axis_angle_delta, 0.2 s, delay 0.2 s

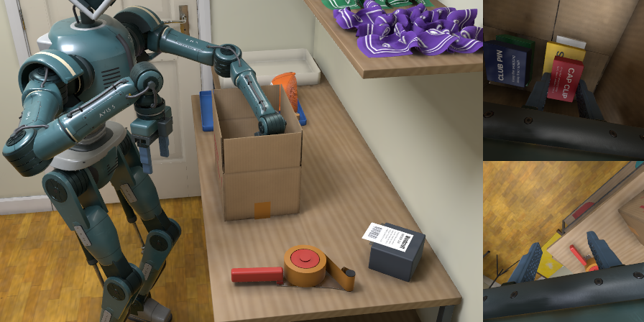R 410 -312 1129, 1 0 -100, -1 100 0, 70. L 568 46 866, -2 0 -100, 85 52 -2, 39. Base. Camera 1046 -1283 1828, -34 78 -53, 92 39 -1

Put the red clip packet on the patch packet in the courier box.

right position: 0.1 0.0 0.0
left position: 0.0 0.1 -0.3; rotation: 0.84 -0.53 -0.14 0.1; gripper: 4.9
base: 0.0 0.0 0.0
